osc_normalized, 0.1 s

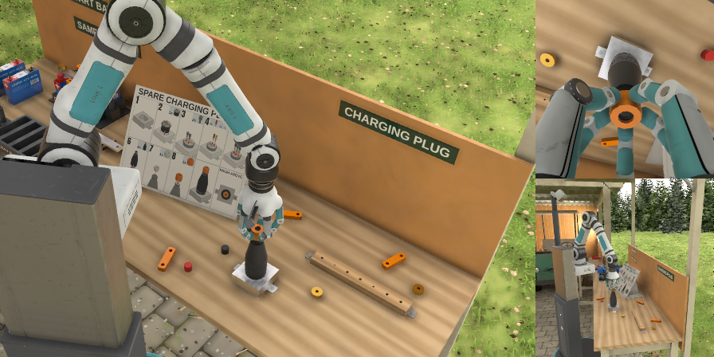R 159 -396 185, 0 0 -100, 88 48 0, 27, tips 0 -21 146, 21 -7 146, 13 18 146, -12 18 146, -19 -6 146. Base. Camera -841 -476 1207, 76 5 -65, 11 -99 5

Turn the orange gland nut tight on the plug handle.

[0.000, 0.000, 0.000, 0.000, 0.000, -0.316, 0.85, 0.000, 0.000, 0.000, 0.002, 0.006, 0.000, 0.000, 0.000, 0.000, 0.001, -0.009, -0.007, 0.000, 0.000, 0.000, 0.000, 0.000, 0.000]
